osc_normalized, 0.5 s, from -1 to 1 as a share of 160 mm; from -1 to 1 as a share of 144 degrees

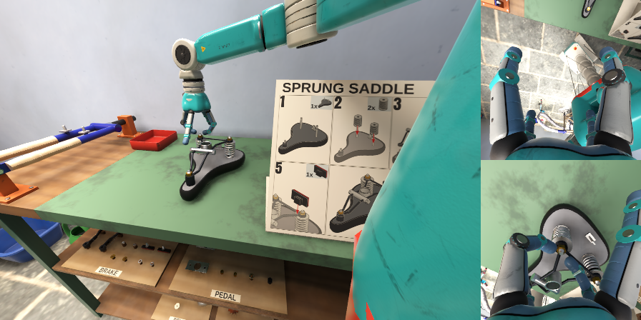R 564 -355 102, 0 1 -100, -87 -50 0, 21, tips 0 -17 111, 96 0 109, 0 17 111, -92 0 112. L 420 -9 525, 0 0 -100, 0 -100 0, 126, tips 0 73 123, 73 0 123, 0 -73 123, -73 0 123. Base. Head -49 29. Camera 136 -68 277, 58 -66 -48, -75 -66 0

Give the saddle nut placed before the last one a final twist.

[-0.005, -0.002, -0.055, 0.000, 0.000, 0.000, 0.79, 0.000, 0.030, -0.003, 0.000, 0.000, 0.000, 0.000, -0.029, 0.000, 0.000, 0.000, 0.000, 0.000, 0.000, 0.000, 0.000, 0.000, 0.000, -1.00, 0.000, 0.000, 0.000, 0.000, 0.000, 0.000, 0.000, 0.000, 0.000, 0.000, 0.000, 0.000, 0.000, 0.000, 0.000, 0.000, 0.000]
